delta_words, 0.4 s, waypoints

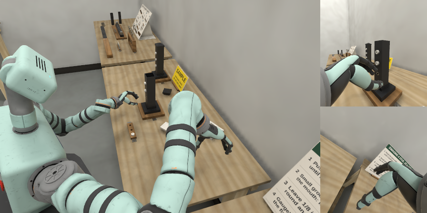R 163 517 447, 0 100 0, 100 0 -2, 81, tips 13 -10 103, 18 89 104, 3 90 105. L -126 696 947, 80 56 23, 1 37 -93, 28, tips 12 -19 105, 18 -60 105, 3 -60 106. Base. Camera 850, 0 61 79, 100 -1 0

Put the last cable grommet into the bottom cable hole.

R right 1t500500500 L left 5 down 44 near 60 tipnear 6 cw 2 tipleft 25 close 1t500500500i500500500m500500501 B500500500
